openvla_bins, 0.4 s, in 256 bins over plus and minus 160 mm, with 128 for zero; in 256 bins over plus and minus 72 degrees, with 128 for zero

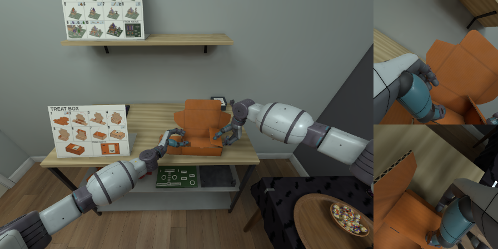R 196 95 857, -70 56 44, 71 51 48, 35, tips 21 19 153, 21 96 155, 9 54 93. L -17 79 869, 89 1 46, 31 72 -62, 50, tips 22 -23 153, 30 -93 155, 6 -93 154. Base. Camera 707, 0 -76 -65

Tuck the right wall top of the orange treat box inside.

127 135 132 129 143 110 54 128 131 127 129 124 127 128 128 126 128 128 128 128 128 128 123 127 129 128 128 128 128 128 128 128 128 128 128
